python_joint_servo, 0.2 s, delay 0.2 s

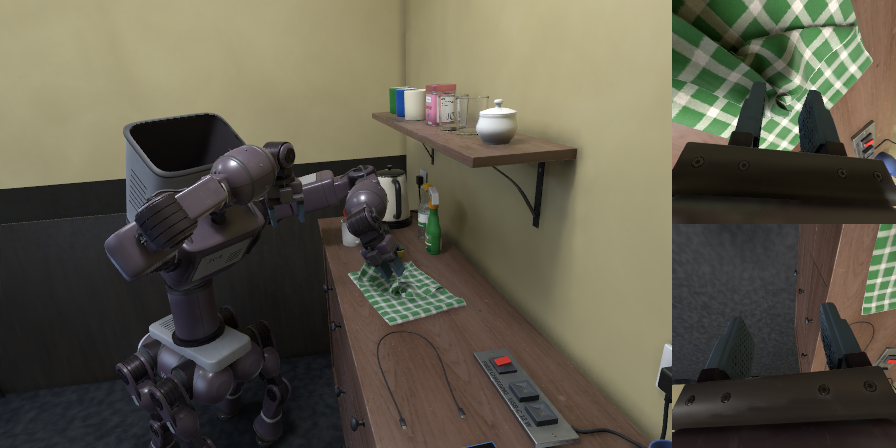R joints 154 53 -71 110 -59 98 -49, 556 15 1136, 2 3 -100, 58 82 4, 63. L joints -45 145 92 102 72 -86 161, 769 207 952, 42 26 -87, 89 5 45, 34. Torso joints 64. Camera 1368 -771 1509, -60 73 -33, 79 62 -6
right.servo_j([2.695, 0.919, -1.232, 1.926, -1.028, 1.703, -0.851])
right.gripper.move(0.063)
left.servo_j([-0.783, 2.535, 1.602, 1.788, 1.259, -1.508, 2.804])
left.gripper.move(0.034)
torso.move(0.064)

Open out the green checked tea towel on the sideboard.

right.servo_j([2.670, 0.877, -1.402, 1.735, -1.171, 1.612, -0.458])
right.gripper.move(0.051)
left.servo_j([-0.749, 2.383, 1.650, 1.776, 1.495, -1.475, 2.184])
left.gripper.move(0.044)
